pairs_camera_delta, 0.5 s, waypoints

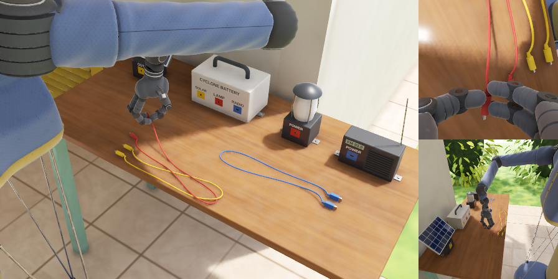R -206 -67 1667, -16 77 62, -88 18 -45, 2, tips 0 -15 159, 15 8 162, -15 11 160. Base. Camera 1068, 2 -77 -63

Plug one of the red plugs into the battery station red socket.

position x=+114 y=-35 z=+9 rotation rx=+0.3 ry=+25.8 rz=+16.5 grip=-2 thumb thumb_x=+0 thumb_y=+27 thumb_z=-19 index index_x=+0 index_y=-25 index_z=-17 middle middle_x=+0 middle_y=-21 middle_z=-12 | base forward=+0 left=+0 turn_left=+0.0
